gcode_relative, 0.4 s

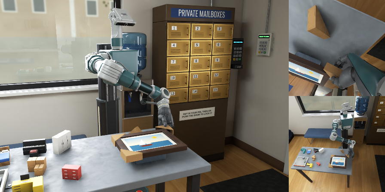R 590 -66 60, 85 -52 -7, -4 8 -100, 22, tips 15 26 124, 24 63 125, 6 64 125, -10 43 56, -22 42 51. Base. Camera 1413 -803 479, -78 58 -23, 60 80 0

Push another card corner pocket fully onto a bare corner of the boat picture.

G91 G1 X5.2 Y-7.8 Z-1.2 A-3.1 B-1.8 C-0.3 S7.8
